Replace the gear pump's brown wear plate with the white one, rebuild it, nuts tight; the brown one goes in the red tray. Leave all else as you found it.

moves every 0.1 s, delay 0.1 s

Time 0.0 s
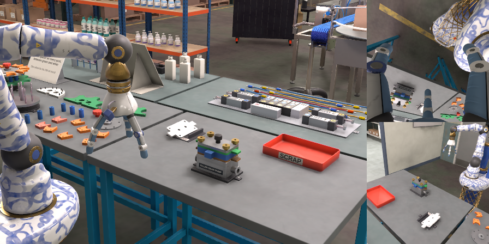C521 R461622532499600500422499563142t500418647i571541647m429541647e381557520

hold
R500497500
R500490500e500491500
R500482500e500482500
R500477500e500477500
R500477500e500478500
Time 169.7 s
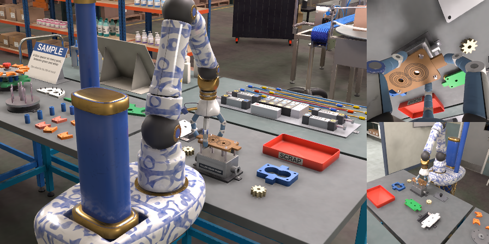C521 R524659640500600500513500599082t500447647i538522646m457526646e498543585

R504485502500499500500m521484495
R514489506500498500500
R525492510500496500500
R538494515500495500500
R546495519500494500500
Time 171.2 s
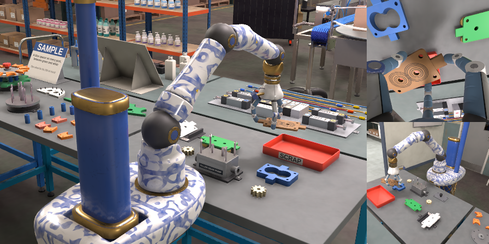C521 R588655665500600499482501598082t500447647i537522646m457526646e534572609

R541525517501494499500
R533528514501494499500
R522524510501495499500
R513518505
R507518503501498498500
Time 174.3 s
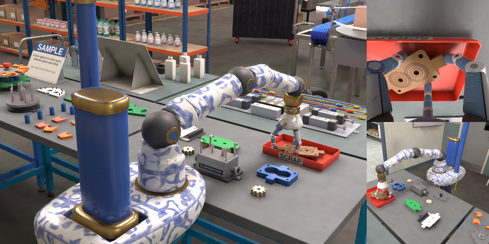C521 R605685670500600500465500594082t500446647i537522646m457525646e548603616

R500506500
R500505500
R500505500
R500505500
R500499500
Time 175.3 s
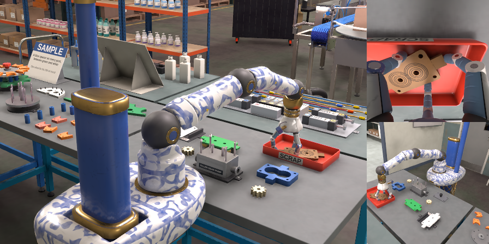C521 R605687670500600501465499594082t500446646i537521646m456525646e548604616

Rt500512499i488493498m516488497
Rt500504500i496498500m506496500
Rt500499500i501500500m499500500
Rt500499500i501501500m499501500
Rt500499500i501501500m499501500
Rt500498500i502501500m498501500
Rt500495500i506504500m496502500
Ri512507500m495502500
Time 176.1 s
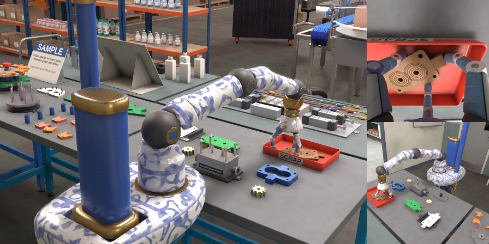C521 R605687670500600501465499594088t500443647i539523646m454527646e548604616

Rt500498500i513508500m496502500
Rt500502500i511507500m498501500
R500499500t500504500i507504500m501500500
R500493500i501500500m501500500
R500486500500503500500t500498500i500499500m498502500
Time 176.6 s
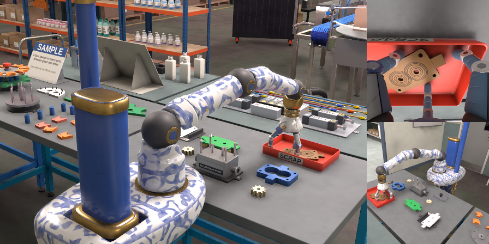C521 R605687670500600500465500594102t500442647i554531646m450529646e548604616

R499478500500511500500t500491500i504502500m492504500
R498472501500520500500t500486500i509505500m487507500
R494467502499532500500t500488500
R491465504499538500500
R489471505500533501500
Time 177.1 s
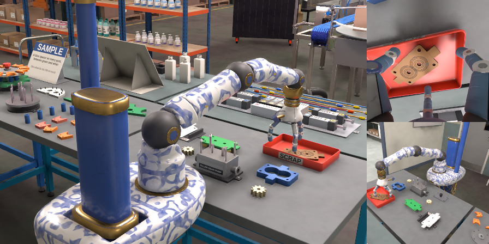C521 R604673670500600500501500600125t500429647i561535647m439535647e544596616

R489480504500524501500i501501500
R488485505500520500500
R485485507500521500500
R474483511500529500500
R464482515500538500500
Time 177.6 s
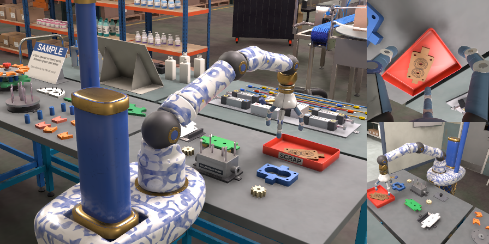C521 R597663674500600500545500589128t500428647i563536646m438536647e538588618

R455484519500541500500
R451490520500541501500
R450496521500539501500
R450499520500537501500
R450502521500535500500
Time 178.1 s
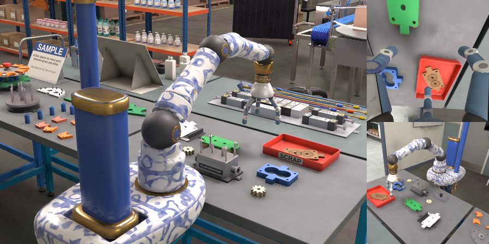C521 R572658684500600500593500537128t500428647i563536646m438536647e521577623

R450505521499533500500
R450508521500531500500
R450509521500530501500
R450510520500529501500
R450511521500528500500
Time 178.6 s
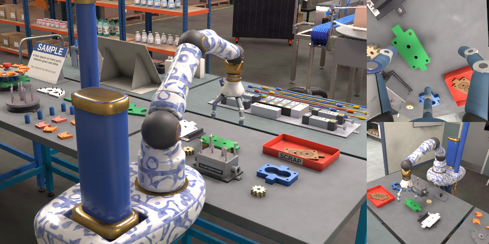C521 R546661695500600500598500480128t500428647i563536646m438536647e505577629

R451511520500527500500
R451511520500526500500
R451511520501525500500
R451512520501525500500
R450512521500525500500
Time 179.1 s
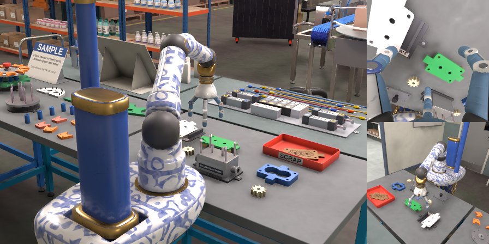C521 R520667706500600500577500437128t500428647i563536646m438536647e490582635

R451514520500525501500
R454514519501524501500
R460514516501521500500
R470512512500516500500
R482510508500510500500
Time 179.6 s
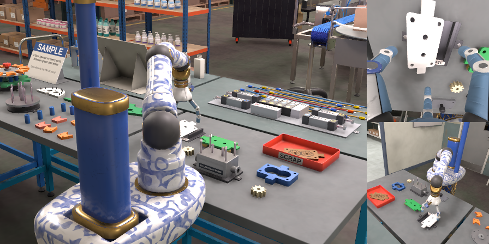C521 R497674716500600500545500411128t500428647i563536646m438536647e480594640

R492506504500505501500
hold
hold
hold
hold
hold
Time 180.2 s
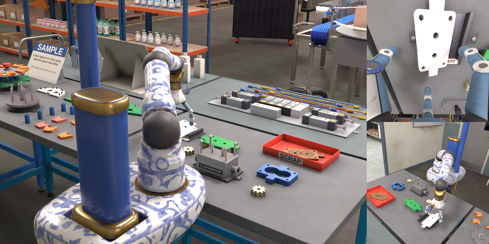C521 R494677718500600500539500408128t500428647i563536646m438536647e480596640

R501500499
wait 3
R500501500
R501503500500500499500
R501505499
R500505499
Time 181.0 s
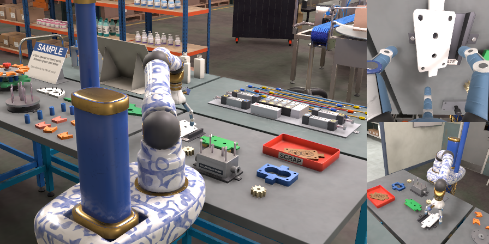C521 R494678718500600500539500408128t500428647i563536646m438536647e479596640

R500505499
R500505500
R500506500
R500506500
R500505500
